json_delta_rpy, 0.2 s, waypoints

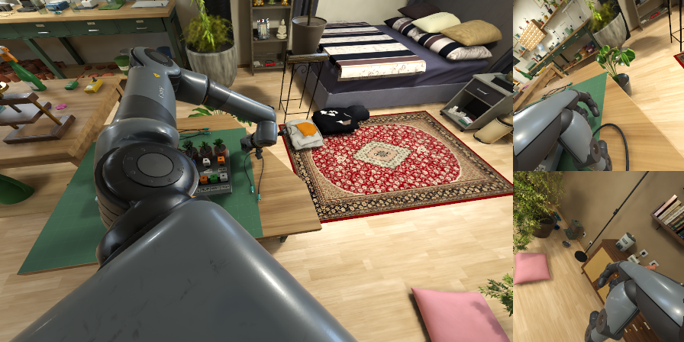R 391 -338 298, -1 0 -100, -20 -98 0, 28, tips 17 16 108, 27 77 109, 6 44 75, -13 40 67. L 481 428 22, 0 0 -100, -13 -99 0, 27, tips 17 -16 108, 27 -76 109, 6 -44 75, -13 -40 67. Base. Head 43 54. Camera 103 50 622, 42 40 -81, 68 -73 0

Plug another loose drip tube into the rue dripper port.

{"right": {"position": {"x": -0.1, "y": 0.1, "z": 0.1}, "thumb": {"thumb_x": 0.1, "thumb_y": 0.0, "thumb_z": 0.3}, "index": {"index_x": -0.4, "index_y": 0.0, "index_z": -0.4}, "middle": {"middle_x": 0.0, "middle_y": -0.1, "middle_z": -0.2}, "ring": {"ring_x": -0.3, "ring_y": -0.5, "ring_z": 0.1}}, "left": {"position": {"x": -1.4, "y": -3.5, "z": 33.6}, "rotation": {"roll": 0.0, "pitch": 0.1, "yaw": 0.0}, "thumb": {"thumb_x": -0.1, "thumb_y": 0.2, "thumb_z": 0.0}, "index": {"index_x": 0.1, "index_y": 0.1, "index_z": 0.0}, "middle": {"middle_x": 0.0, "middle_y": -0.1, "middle_z": -0.7}, "ring": {"ring_x": -0.3, "ring_y": -0.1, "ring_z": -0.5}}}
